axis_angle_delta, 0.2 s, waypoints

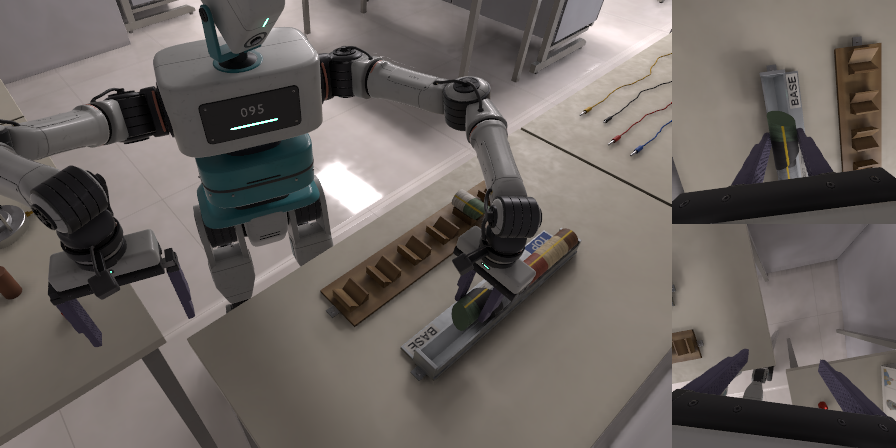R 513 -270 259, 0 0 -100, 0 -100 0, 128. L 589 295 109, -8 -2 -100, -94 -33 8, 47. Base. Camera 985 -110 874, -66 22 -72, 34 94 -3

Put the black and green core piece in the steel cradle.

right position: 0.0 0.0 0.0
left position: 0.0 0.0 -1.0; gripper: 3.7
base: 0.0 0.0 0.0
